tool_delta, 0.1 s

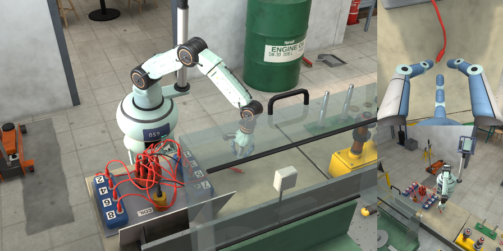R 197 1170 1310, -14 99 3, 29 1 96, 32, tips 0 -24 147, 21 12 147, -21 12 147. Base. Camera 1280, -2 60 80, 100 3 0

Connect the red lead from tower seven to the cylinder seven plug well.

R494502505501500493500t500500500i500500500m499500500 B500500500
